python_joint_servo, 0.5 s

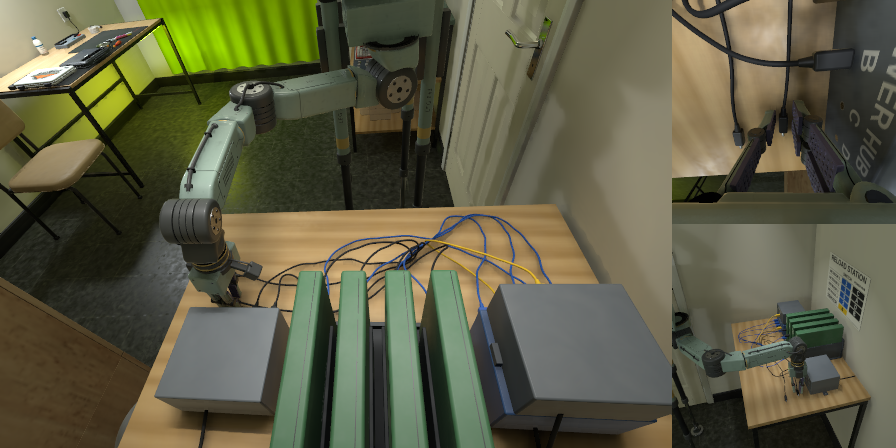R joints 74 97 -91 72 90 -93 101, 712 -407 22, -3 -12 -99, 97 -23 0, 21. Torso joints 588. Camera 1054 -142 592, -67 -5 -74, 5 99 -11
arm.servo_j([1.285, 1.698, -1.584, 1.255, 1.576, -1.625, 1.767])
arm.gripper.move(0.021)
torso.move(0.588)

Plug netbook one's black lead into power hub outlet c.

arm.servo_j([1.285, 1.695, -1.584, 1.255, 1.574, -1.623, 1.766])
arm.gripper.move(0.000)
